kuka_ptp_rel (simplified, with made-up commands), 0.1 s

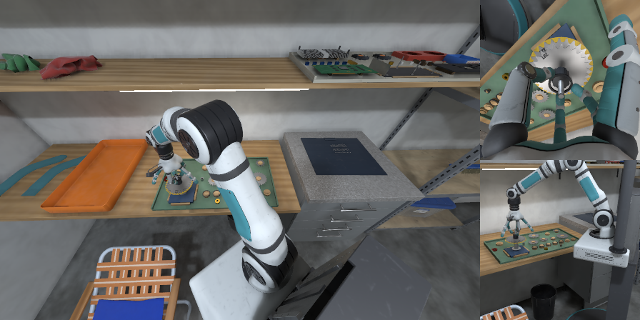R joints -10 25 99 0 56 45, 596 95 154, 0 0 -100, 82 -57 0, 39, tips 0 -27 146, 100 -32 139, 17 23 146, -16 23 147, -102 -33 138. Torso joints 632. Base. Camera 8 139 781, 57 -42 -71, -59 -81 0

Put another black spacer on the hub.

PTP_REL {A1 -0.01, A2 0.14, A3 -0.05, A4 0.00, A5 -0.08, A6 0.01}
GRIP(24.6)
SET_little({little_x 0.9, little_y 0.2, little_z 1.1})
